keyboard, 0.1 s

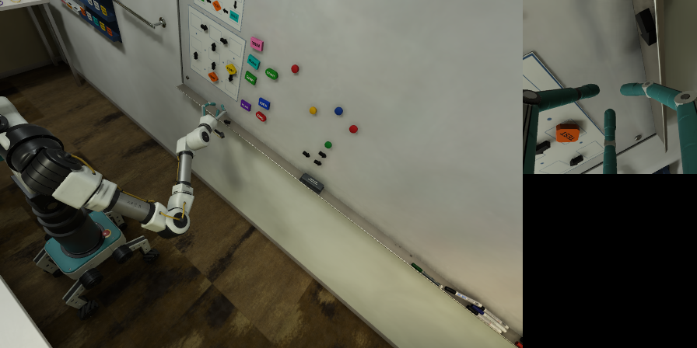R -52 891 1044, 19 18 96, -83 55 6, 31, tips 0 -22 200, 19 11 200, -19 11 200. Base. Camera 1819, 15 79 59, 98 -19 0

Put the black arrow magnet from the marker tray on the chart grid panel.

> d2 s7 k2 e6 j9
